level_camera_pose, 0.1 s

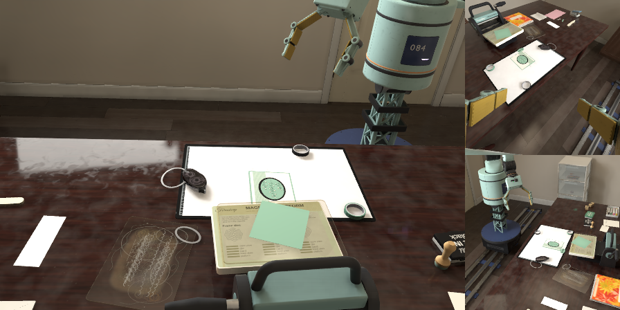R 239 449 1114, -39 82 -41, -65 7 76, 176. Base. Camera 644, 2 57 82, 100 -4 0
R560612528461582459435507576176 B500500500

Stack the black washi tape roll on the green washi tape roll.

R560612528462582458435508575176 B500515500
